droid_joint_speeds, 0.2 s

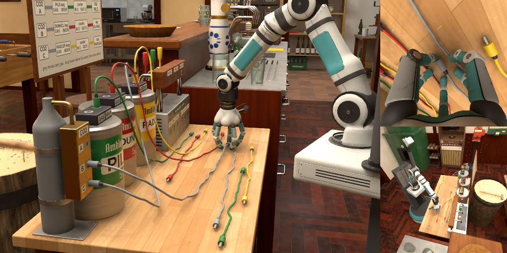R joints 6 25 114 -10 39 -109, 550 -76 18, 4 -11 -99, -35 93 -12, 48, tips 0 -32 147, 30 -10 147, 18 26 147, -19 26 147, -31 -10 147. Torso joints 513. Base. Camera -281 1355 547, 56 -79 -27, -82 -58 0

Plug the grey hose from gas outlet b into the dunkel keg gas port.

[-0.01, 0.01, -0.01, 0.00, 0.00, 0.01, 0.77, 0.000, 0.033, -0.001, -0.028, 0.010, 0.000, -0.018, -0.029, 0.000, 0.018, -0.026, 0.000, 0.028, 0.012, 0.000, 0.000, 0.000, 0.000, 0.00]
